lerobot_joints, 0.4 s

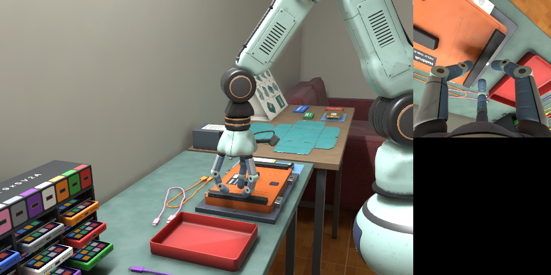R joints -22 8 127 -7 35 -62, 318 136 70, 1 1 -100, 1 100 1, 40, tips 0 -27 147, 24 14 146, -24 14 146. Torso joints 192. Base. Camera 43 994 445, 37 -89 -26, -93 -37 -3
{"j1.pos": -22.0, "j2.pos": 7.6, "j3.pos": 127.5, "j4.pos": -6.8, "j5.pos": 34.8, "j6.pos": -62.3, "grip.pos": 28, "thumb_x.pos": 0.0, "thumb_y.pos": -27.5, "thumb_z.pos": 146.5, "index_x.pos": 24.3, "index_y.pos": 13.9, "index_z.pos": 146.4, "middle_x.pos": -24.3, "middle_y.pos": 13.9, "middle_z.pos": 146.4, "t1.pos": 191.7, "forward.pos": 0.0, "left.pos": 0.0, "turn_left.pos": 0.0}

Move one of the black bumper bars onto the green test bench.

{"j1.pos": -21.8, "j2.pos": 10.1, "j3.pos": 128.1, "j4.pos": -7.3, "j5.pos": 31.6, "j6.pos": -61.9, "grip.pos": 28, "thumb_x.pos": 0.0, "thumb_y.pos": -27.7, "thumb_z.pos": 146.6, "index_x.pos": 24.3, "index_y.pos": 14.5, "index_z.pos": 146.6, "middle_x.pos": -24.3, "middle_y.pos": 14.5, "middle_z.pos": 146.6, "t1.pos": 191.7, "forward.pos": 0.0, "left.pos": 0.0, "turn_left.pos": 0.0}
